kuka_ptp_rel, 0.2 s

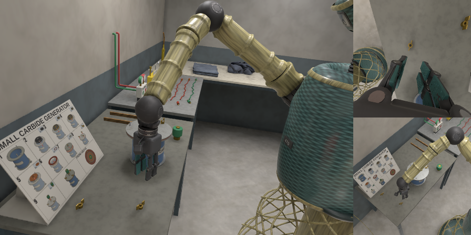R joints 125 9 44 99 -53 -53 10, 717 61 129, 0 0 -100, 80 -60 0, 36. Torso joints 567. Camera 698 770 660, -9 -91 -41, -99 5 10

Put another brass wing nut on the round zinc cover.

PTP_REL {A1 -2.47, A2 -3.58, A3 -0.43, A4 -2.76, A5 0.18, A6 1.59, A7 1.34}
